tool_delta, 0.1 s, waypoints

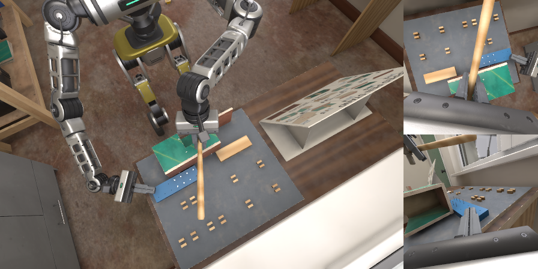R -228 768 70, 99 3 -14, -14 -1 -99, 1. L -40 598 188, 1 94 -35, -100 1 -1, 12. Base. Camera 806, -6 94 34, 100 6 0

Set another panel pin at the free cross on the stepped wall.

R494495498500498500499 L501500499500500500488 B500500500
